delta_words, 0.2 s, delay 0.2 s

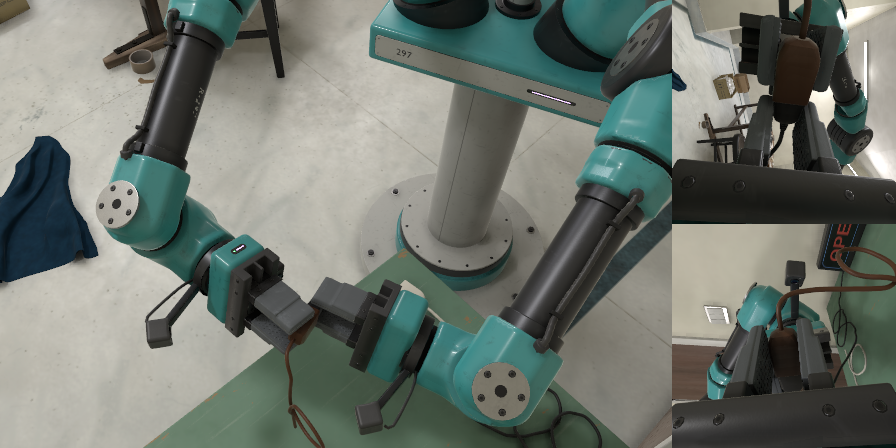R -45 584 293, 75 1 -66, -19 96 -20, 24. L -11 599 329, -90 -10 42, 21 -95 23, 21. Camera 1546, 0 81 59, 100 0 0

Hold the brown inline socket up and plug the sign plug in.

R right 1 tipaway 0 close 24 L right 2 down 1 away 4 tipaway 0 close 21
